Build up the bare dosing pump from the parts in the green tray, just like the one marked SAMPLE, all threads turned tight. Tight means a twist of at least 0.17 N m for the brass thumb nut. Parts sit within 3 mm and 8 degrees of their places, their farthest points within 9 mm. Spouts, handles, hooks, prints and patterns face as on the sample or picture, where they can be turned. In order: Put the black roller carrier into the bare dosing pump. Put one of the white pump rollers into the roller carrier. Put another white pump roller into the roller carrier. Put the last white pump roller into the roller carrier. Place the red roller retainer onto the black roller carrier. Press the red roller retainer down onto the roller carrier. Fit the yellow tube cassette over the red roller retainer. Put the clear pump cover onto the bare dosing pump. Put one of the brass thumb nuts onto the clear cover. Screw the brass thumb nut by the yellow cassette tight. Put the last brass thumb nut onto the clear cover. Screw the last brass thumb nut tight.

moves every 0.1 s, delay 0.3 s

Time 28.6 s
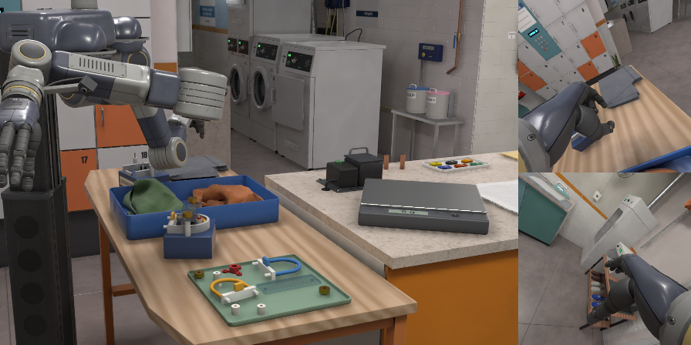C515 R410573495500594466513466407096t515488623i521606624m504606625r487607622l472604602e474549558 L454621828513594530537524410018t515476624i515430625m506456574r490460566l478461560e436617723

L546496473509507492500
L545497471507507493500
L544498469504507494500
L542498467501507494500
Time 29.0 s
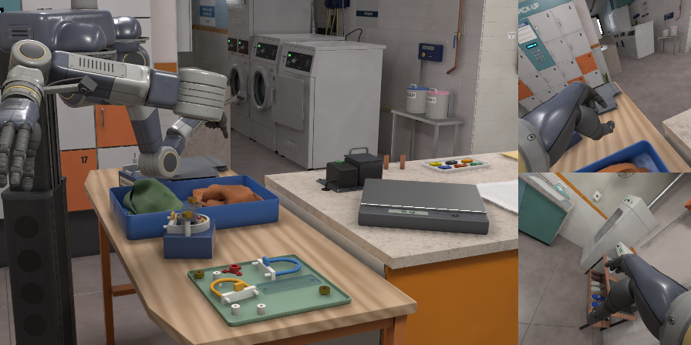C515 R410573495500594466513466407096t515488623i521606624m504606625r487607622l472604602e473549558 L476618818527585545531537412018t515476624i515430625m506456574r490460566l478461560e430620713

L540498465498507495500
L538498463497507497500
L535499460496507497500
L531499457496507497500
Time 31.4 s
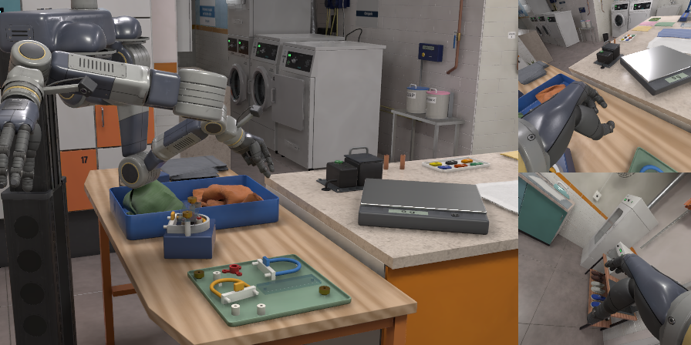C515 R410573495500594466513466407096t515488623i521606624m504606625r487607622l472604602e473549558 L509621693549587492472506404018t515476624i515430625m506456574r490460566l478461560e419623703

L473518457499512503500
L473520458499512503500
L473524460500512502500
L473527462500512501500
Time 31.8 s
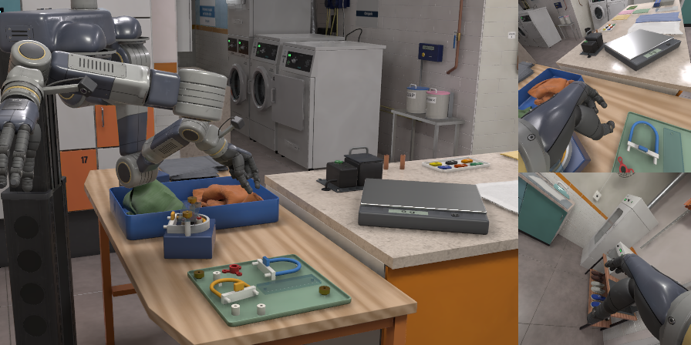C515 R410573495500594466513466407096t515488623i521606624m504606625r487607622l472604602e474549558 L497627672540590482455502411018t515476624i515430625m506456574r490460566l478461560e417623704

L475532466499511501500
L478535471499510500500
L482536478499508500500
L487535484499506500500
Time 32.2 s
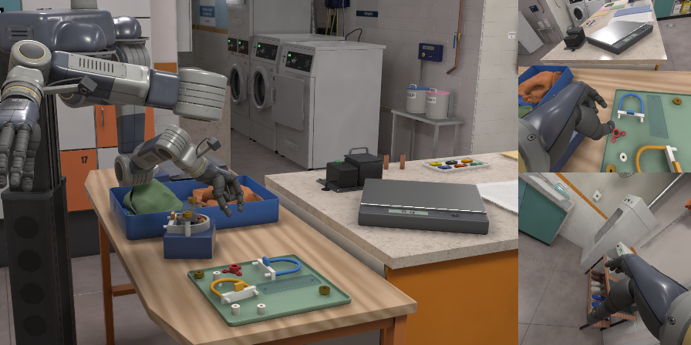C515 R410573495500594466513466407096t515488623i521606624m504606625r487607622l472604602e474549558 L485638653534591476440501420018t515476624i515430625m506456574r490460566l478461560e414623706

L491533490
L494529495499502500500
L497524498
L498518500
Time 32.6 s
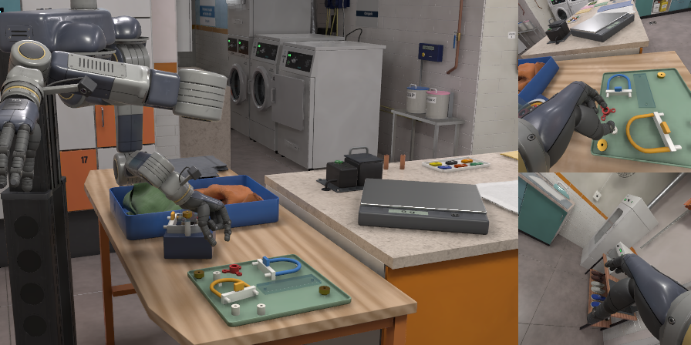C515 R410573495500594466513466407096t515488623i521606624m504606625r487607622l472604602e474549558 L477654643530591471431500428018t515476624i515430625m506456574r490460566l478461560e412623708

L499512501500500500500
L499507501
hold
hold
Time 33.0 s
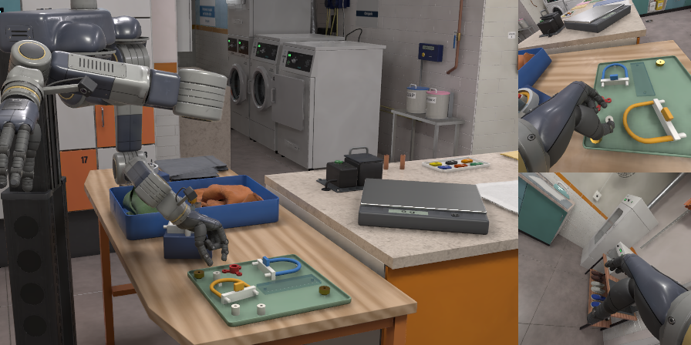C515 R410573495500594466513466407096t515488623i521606624m504606625r487607622l472604602e474549558 L476665641530591470429500429018t515476624i515430625m506456574r490460566l478461560e411623709

hold
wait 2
L500500502
hold
hold
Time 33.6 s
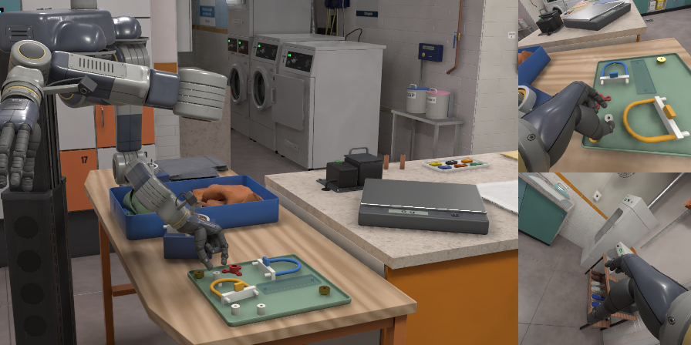C515 R410573495500594466513466407096t515488623i521606624m504606625r487607622l472604602e474549558 L476667641530591470429500429018t515476624i515430625m506456574r490460566l478461560e411623709

hold
L498503501
L498507501
L499510501
L499511501
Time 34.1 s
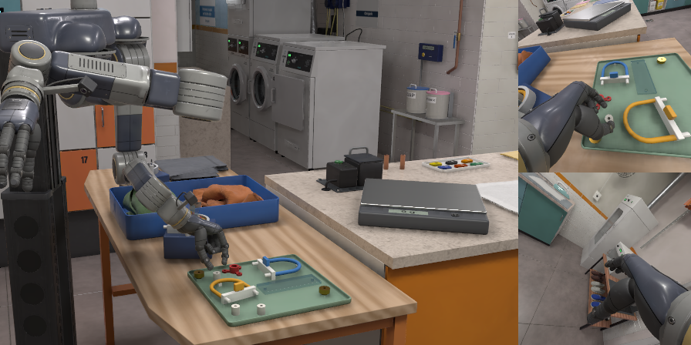C515 R410573495500594466513466407096t515488623i521606624m504606625r487607622l472604602e474549558 L476667641530591470429500429018t515476624i515430625m506456574r490460566l478461560e411623709

L499510501
L499508501
hold
hold
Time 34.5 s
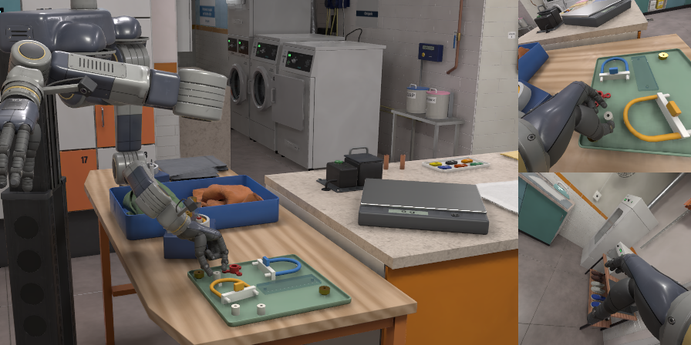C515 R410573495500594466513466407096t515488623i521606624m504606625r487607622l472604602e474549558 L476671641530591470429500429018t515476624i515430625m506456574r490460566l478461560e411623709

hold
L499500501t500497500i500504500
hold
Lt500497500
Lt500497500i500504500
